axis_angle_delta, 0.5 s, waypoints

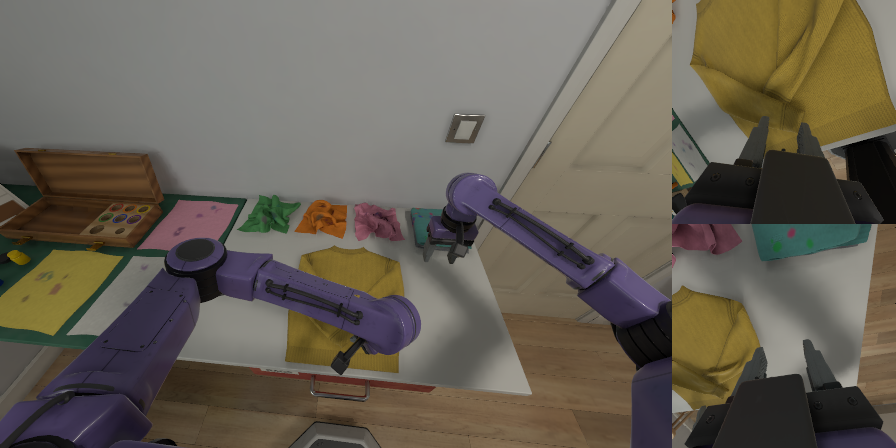R 547 -220 931, 0 0 -100, 1 -100 0, 53. L 366 -2 872, 31 29 -91, -67 -62 -42, 42. Base. Head 6 46. Camera 130 7 1454, 69 7 -72, 10 -100 0

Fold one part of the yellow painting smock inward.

right position: 0.0 0.1 0.0
left position: -3.3 -7.4 2.7; rotation: -0.44 0.18 0.88 32.8; gripper: 4.5
base: 0.0 0.0 0.0
